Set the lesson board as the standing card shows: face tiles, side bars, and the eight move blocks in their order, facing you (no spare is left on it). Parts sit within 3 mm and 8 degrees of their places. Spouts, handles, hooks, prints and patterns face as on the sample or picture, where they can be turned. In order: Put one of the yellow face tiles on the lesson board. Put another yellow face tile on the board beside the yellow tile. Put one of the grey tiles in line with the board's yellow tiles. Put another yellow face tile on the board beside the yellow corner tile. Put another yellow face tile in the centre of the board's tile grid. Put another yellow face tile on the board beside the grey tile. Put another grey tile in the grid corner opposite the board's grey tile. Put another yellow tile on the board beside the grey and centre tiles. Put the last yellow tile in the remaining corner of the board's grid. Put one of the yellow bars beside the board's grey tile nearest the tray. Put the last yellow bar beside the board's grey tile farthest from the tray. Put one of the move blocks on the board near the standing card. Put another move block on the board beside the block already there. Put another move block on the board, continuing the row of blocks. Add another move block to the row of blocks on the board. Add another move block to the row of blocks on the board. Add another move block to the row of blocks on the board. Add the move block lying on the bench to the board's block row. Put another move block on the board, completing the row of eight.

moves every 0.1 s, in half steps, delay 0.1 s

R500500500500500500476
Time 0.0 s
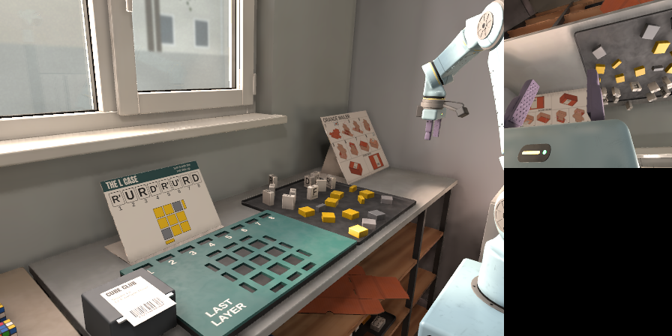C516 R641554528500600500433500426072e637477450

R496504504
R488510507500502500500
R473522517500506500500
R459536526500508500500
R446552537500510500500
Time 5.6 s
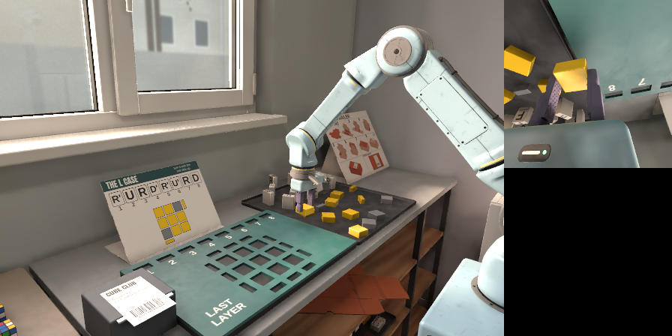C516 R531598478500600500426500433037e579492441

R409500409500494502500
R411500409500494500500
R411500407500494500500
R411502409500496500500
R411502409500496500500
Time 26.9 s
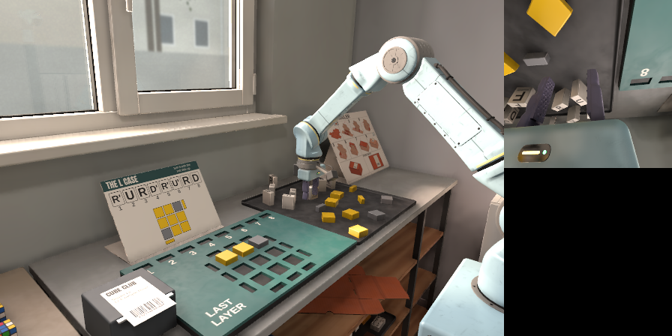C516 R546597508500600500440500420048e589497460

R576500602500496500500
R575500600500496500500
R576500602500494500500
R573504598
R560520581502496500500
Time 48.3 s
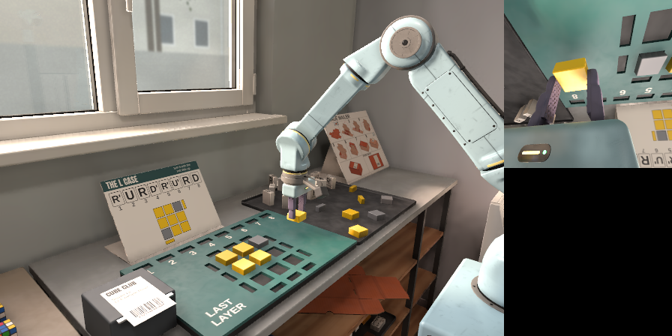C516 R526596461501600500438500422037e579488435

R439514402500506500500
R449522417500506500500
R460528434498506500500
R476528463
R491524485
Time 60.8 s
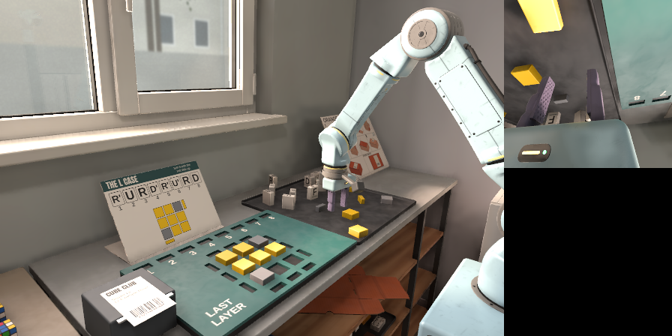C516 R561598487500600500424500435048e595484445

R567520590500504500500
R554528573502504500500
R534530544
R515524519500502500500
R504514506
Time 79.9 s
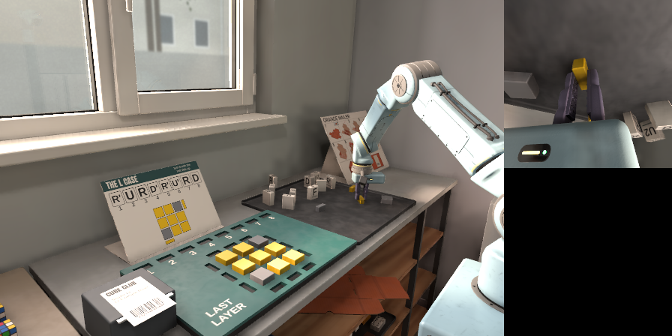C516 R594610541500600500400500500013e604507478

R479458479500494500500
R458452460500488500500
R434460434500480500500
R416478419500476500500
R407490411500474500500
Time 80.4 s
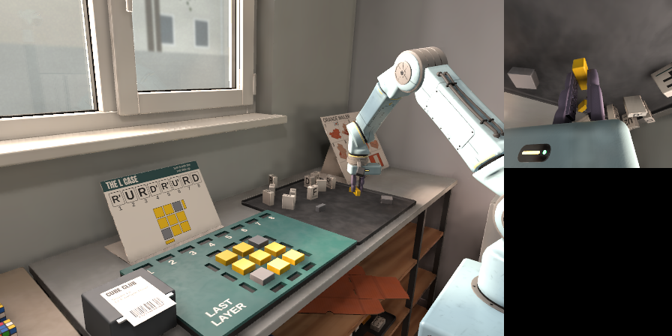C516 R583600530499600500401500489013e599497466

R407494409498474498500
R409498409498474500500
R407500409500472500500
R411500411500474500500
R409500411500474500500
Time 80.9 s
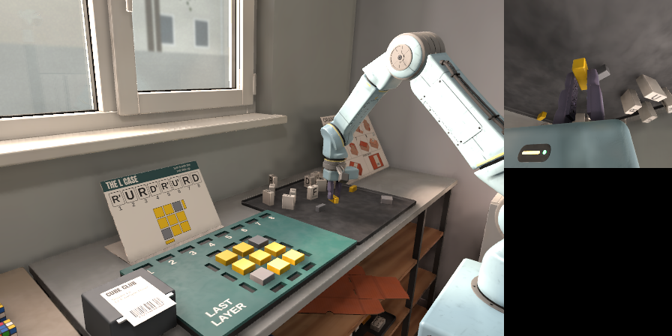C516 R560599507500600500406500467013e591492455

R409500411500474500500
R409500411500474500500
R407502409498474500500
R409502411498474500500
R411504413500474500500
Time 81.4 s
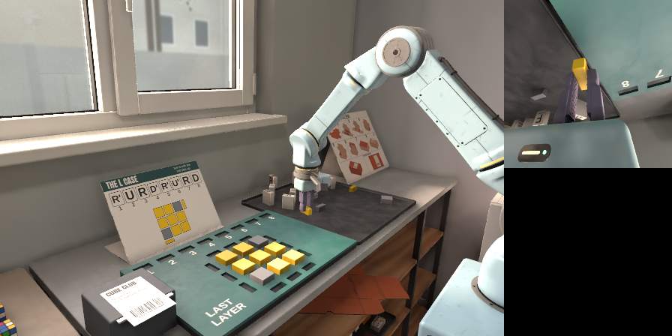C516 R533599480500600500418500443013e577492440

R409506411500474500500
R422512422500478500500
R437516438500482502500
R458518460500488502500
R481520481500494500500
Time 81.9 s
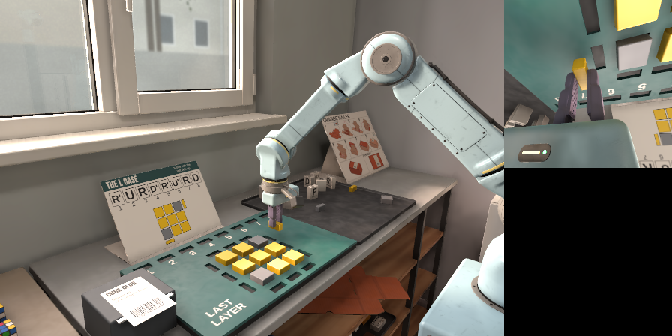C516 R513602460500600500431500428013e568496432

R492512494
hold
hold
hold
R502504502498500500500
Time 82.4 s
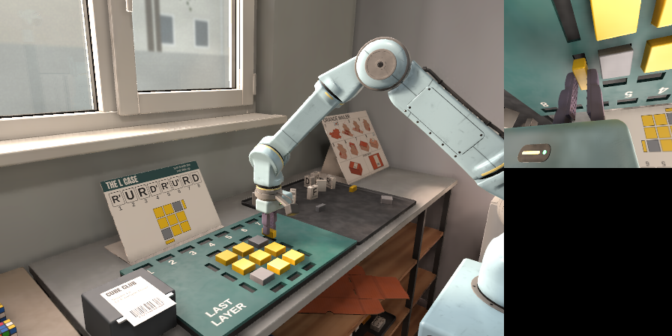C516 R511604457500600500433500426013e566498431

R502508502496502498500
R502512502
R500514500
R500514500
R500510500
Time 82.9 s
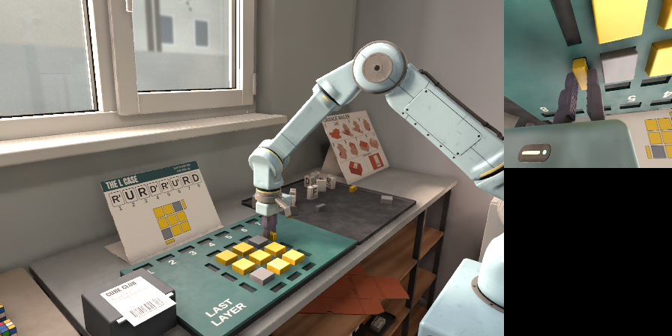C516 R511607458501600498432499426013e565500433

hold
hold
R500502500500500500510
R500502500500500500505
hold
hold
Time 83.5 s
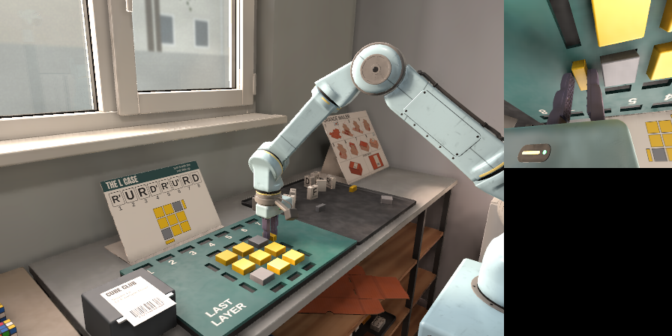C516 R511608457501600498432499426021e564500433

hold
hold
R500486500
R500472500
R509456513
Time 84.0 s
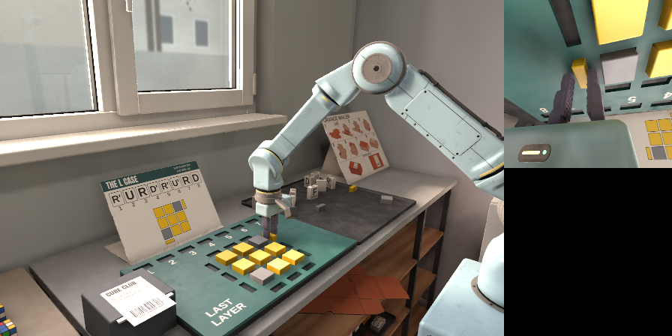C516 R511605458501600498432499426019e565499432

R524448531
R549460561500498500500
R565482586
R575496596
R575498596500498500530
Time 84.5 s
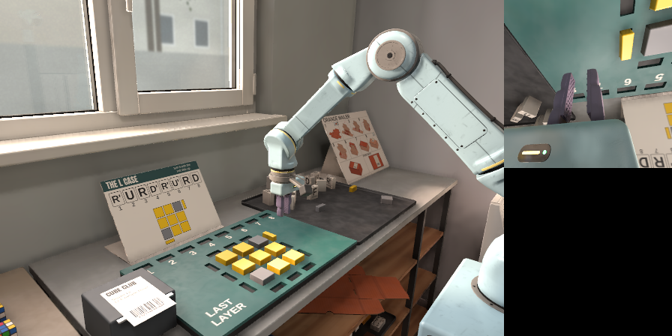C516 R524597475501600498433499426019e576493440

R577500600
R577502600
R577500598502498500500
R577500598
R575500598
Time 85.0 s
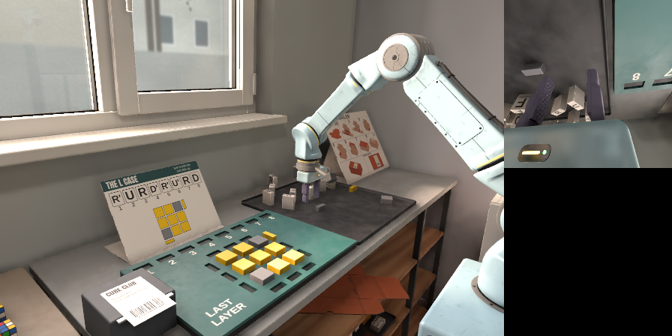C516 R545597503501600499434500425049e587495455

R575500598
R577500598500498500500
R577500598
R575500596502498502500
R577500598
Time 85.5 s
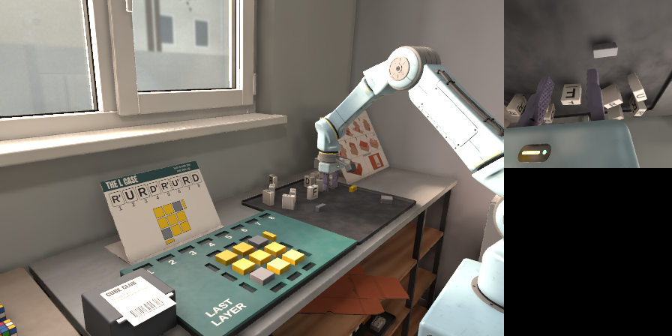C516 R565597530500600499436499424049e598501470

R577502600
R573504598500498500500
R575508598
R573514592
R562522580
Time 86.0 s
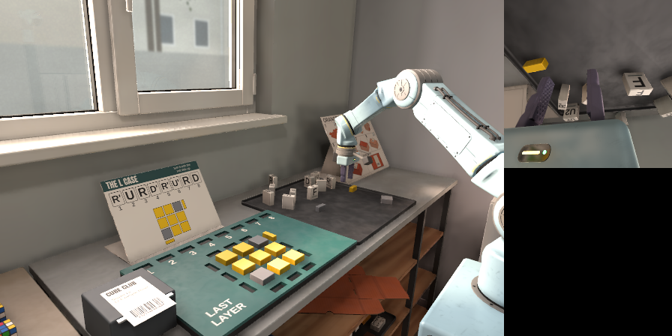C516 R584598555500600499436499423049e607512482

R551528563502498500500
R532528540
R513524519
R504514506
hold
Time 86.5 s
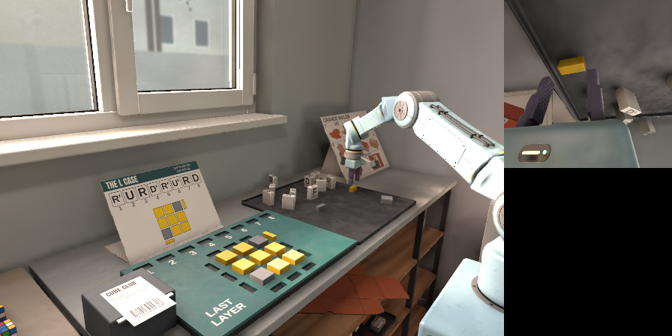C516 R593605567499600500437499422049e613526492

R500500500
hold
R500502500
R500510500
R500520498
R498524498
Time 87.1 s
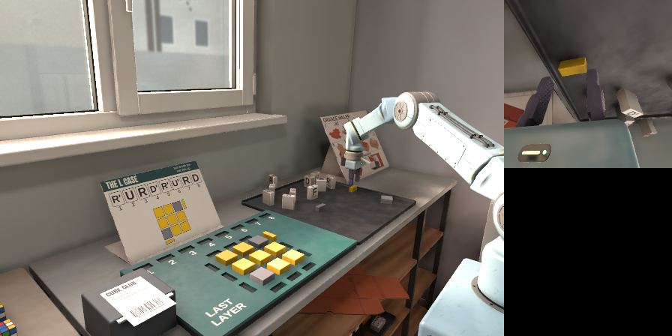C516 R593607567500600500437500422049e613528492

R500522500
R502514502
R502506504
R502502502
hold
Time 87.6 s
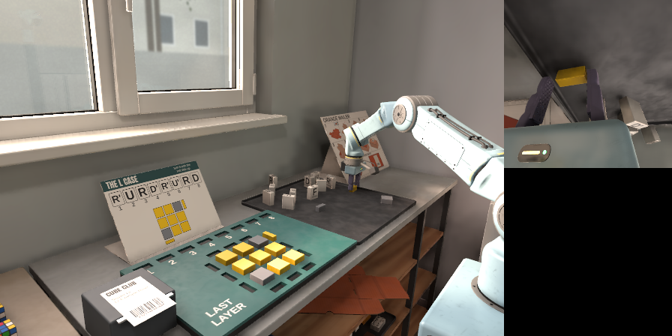C516 R594611567500600500437500422049e613530493

R500500500
R500500500500500498460
R500500500500500498460
R500500500500500500460
R500500500500500500462
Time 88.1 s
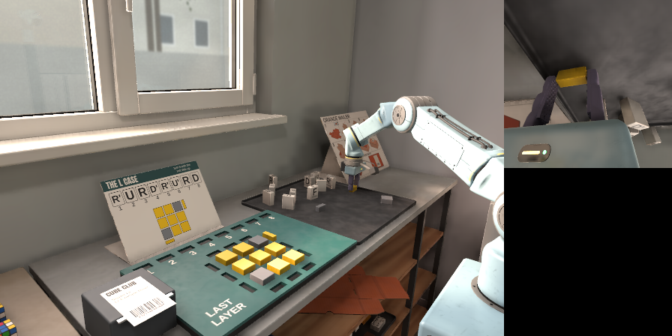C516 R594611567500600500437500422038e613530493

hold
hold
hold
hold
R500486500
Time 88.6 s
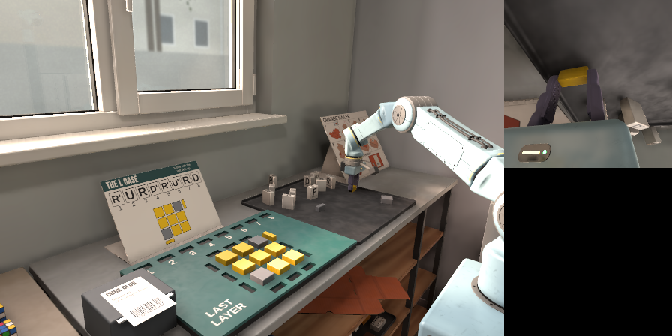C516 R594611567500600500437500422037e613530493

R498470498
R489452479
R478442457
R462450426
R449468403
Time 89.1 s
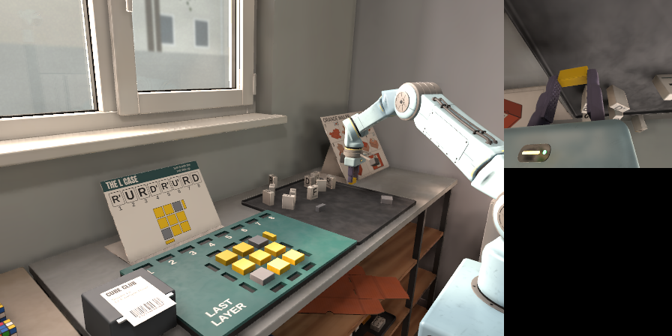C516 R589599558500600500437500422037e611515485

R444480391498500500500
R444488387498502500500
R442496385
R440500385
R442500385
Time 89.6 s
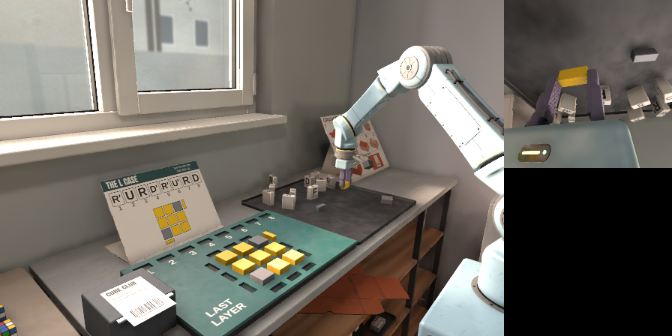C516 R574596527500600500436500423037e603496467

R442500385
R442500387500502500500
R440500385
R440500383
R440500385
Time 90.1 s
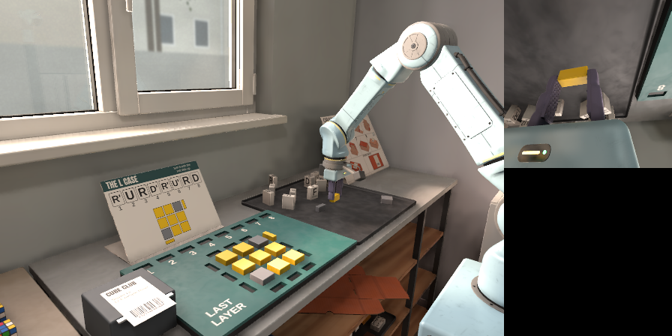C516 R558596494500600500436500424037e595487450

R442500387
R442500385498502500500
R440500383
R440500383
R440500385500500500500
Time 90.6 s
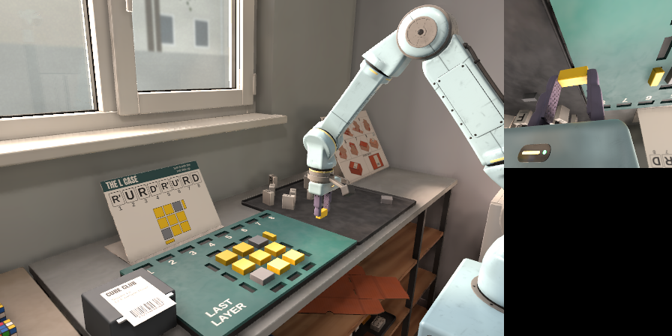C516 R544596466501600500435500424037e588483436

R442500385
R440500383500502500500
R440500385
R440500385
R440500385
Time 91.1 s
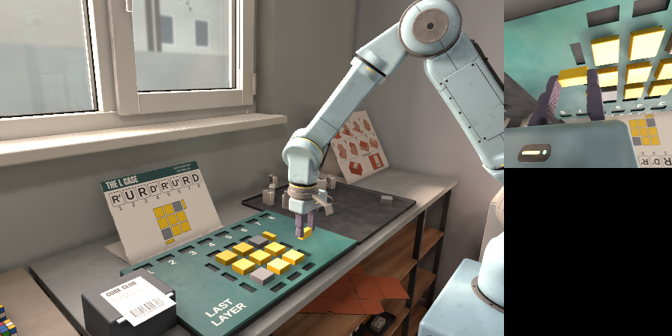C516 R526596431501600500434501425037e578483416

R442502385
R444504391500502502500
R451518403
R462532424
R476536457498500500500
